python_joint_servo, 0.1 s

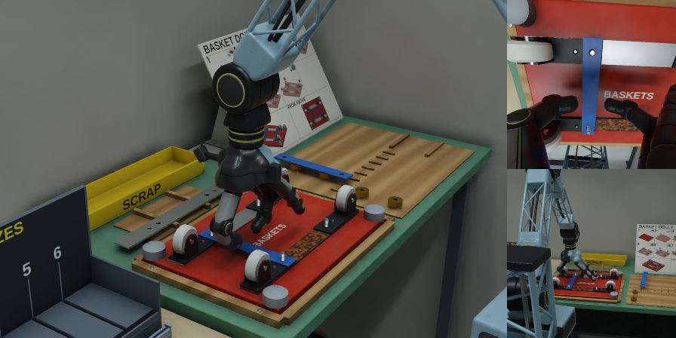R joints -12 33 -4 114 3 34 89, 652 82 51, 0 -1 -100, 11 -99 1, 39, tips 0 -32 158, 30 123 158, 0 30 160, -30 125 157. Torso joints 469. Base. Camera -116 961 695, 60 -69 -40, -76 -65 1
arm.servo_j([-0.201, 0.568, -0.074, 1.982, 0.052, 0.595, 1.553])
arm.gripper.move(0.039)
arm.move_thumb(0.000, -0.032, 0.158)
arm.move_index(0.030, 0.123, 0.158)
arm.move_middle(0.000, 0.030, 0.160)
arm.move_ring(-0.030, 0.125, 0.157)
torso.move(0.469)
base.move(0.000, 0.000, 0.000)

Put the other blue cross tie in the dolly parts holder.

arm.servo_j([-0.201, 0.580, -0.073, 1.982, 0.054, 0.585, 1.552])
arm.move_thumb(0.000, -0.033, 0.158)
arm.move_index(0.030, 0.125, 0.157)
arm.move_ring(-0.030, 0.124, 0.157)
